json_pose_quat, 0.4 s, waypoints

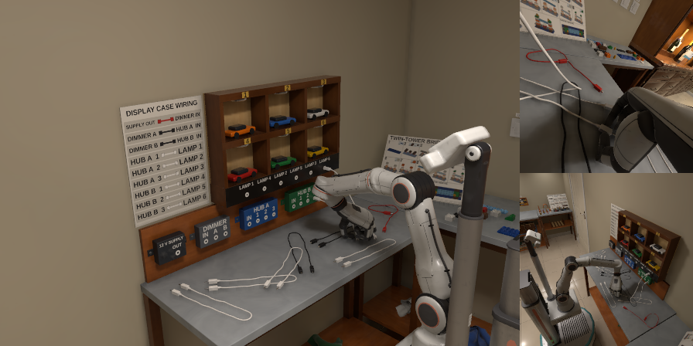R 542 -230 -2, 14 -14 -98, -70 -71 0, 6, tips 24 47 155, 25 87 157, 9 61 105, -14 57 94, -30 55 85. Base. Camera -475 1135 835, 72 -62 -31, -66 -75 -4
{"arm": {"position": [0.542, -0.230, -0.002], "rotation": [0.038, 0.920, -0.379, 0.091], "gripper": 0.006, "thumb": [0.024, 0.047, 0.155], "index": [0.025, 0.087, 0.157], "middle": [0.009, 0.061, 0.105], "ring": [-0.014, 0.057, 0.094], "little": [-0.030, 0.055, 0.085]}, "base": [0.000, 0.000, 0.000]}

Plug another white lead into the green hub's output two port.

{"arm": {"position": [0.541, -0.230, -0.005], "rotation": [0.037, 0.920, -0.378, 0.093], "gripper": 0.003, "thumb": [0.025, 0.051, 0.154], "index": [0.025, 0.083, 0.156], "middle": [0.009, 0.062, 0.105], "ring": [-0.014, 0.058, 0.094], "little": [-0.030, 0.055, 0.084]}}
